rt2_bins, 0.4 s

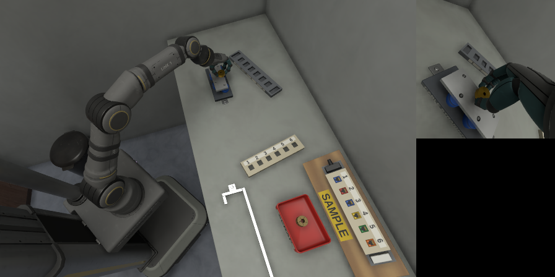R 649 11 861, 1 0 -100, 92 -39 1, 19, tips 10 23 104, 20 53 104, 4 58 105. Base. Camera 211 -415 1536, 25 36 -90, 66 -75 -12

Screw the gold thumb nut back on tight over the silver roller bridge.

0 129 130 127 128 127 131 241 129 128 128 128 128 128 128 128 128 128 128 128
